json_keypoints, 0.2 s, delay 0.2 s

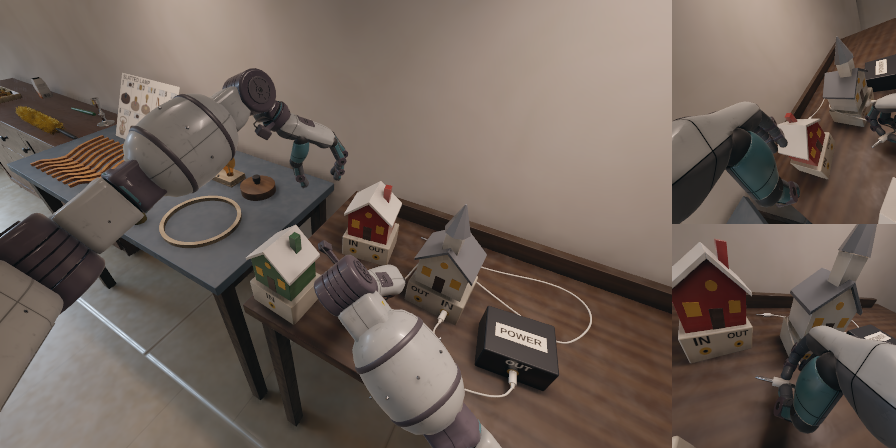R 619 -134 60, 33 9 -94, 30 -95 2, 0, tips 25 43 133, 29 70 135, 9 56 78. L 821 -19 279, 5 -9 -99, -27 96 -10, 62, tips 21 -16 153, 30 -99 154, 6 -99 154. Base. Camera 136 -6 701, 76 -6 -64, -8 -100 0
{"right": {"points": [579.0, -144.3, 172.5, 615.6, -124.3, 59.5, 621.5, -143.4, 59.9], "thumb": [24.6, 43.1, 132.6], "index": [29.4, 69.8, 135.3], "middle": [8.6, 55.8, 78.1]}, "left": {"points": [814.9, -9.0, 398.2, 810.4, 19.8, 274.8, 832.1, -58.7, 282.8], "thumb": [21.2, -16.4, 153.0], "index": [29.8, -98.6, 154.4], "middle": [5.9, -98.8, 153.9]}, "base": [0.0, 0.0, 0.000]}

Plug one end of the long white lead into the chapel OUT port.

{"right": {"points": [564.5, -141.5, 174.5, 602.7, -122.0, 62.0, 607.6, -142.0, 62.1], "thumb": [27.6, 58.7, 125.1], "index": [30.4, 54.7, 125.7], "middle": [8.6, 56.3, 77.6]}, "left": {"points": [814.9, -9.4, 397.9, 810.4, 19.5, 274.5, 832.1, -59.1, 282.5], "index": [29.8, -98.8, 154.4], "middle": [6.0, -98.6, 153.9]}}
